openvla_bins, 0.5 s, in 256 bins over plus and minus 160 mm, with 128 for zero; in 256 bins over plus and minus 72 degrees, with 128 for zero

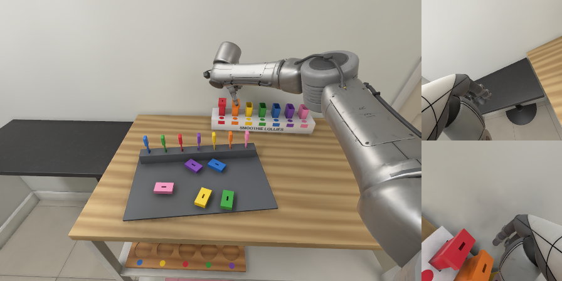R 104 -189 875, 27 75 60, 8 -64 77, 58, tips 10 1 134, 16 103 135, 7 47 78, -11 44 69. L -493 -10 359, 0 77 63, 31 60 -74, 104, tips 9 10 133, 25 -112 135, 7 -113 135, -11 -113 131. Base. Head -18 39. Camera 1349, 0 -77 -63

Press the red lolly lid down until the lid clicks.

92 119 123 132 97 155 147 128 128 128 128 128 128 127 128 129 128 128 129 128 128 128 128 128 128 255 128 128 128 128 128 128 128 128 128 128 128 128 128 128 128 128 128
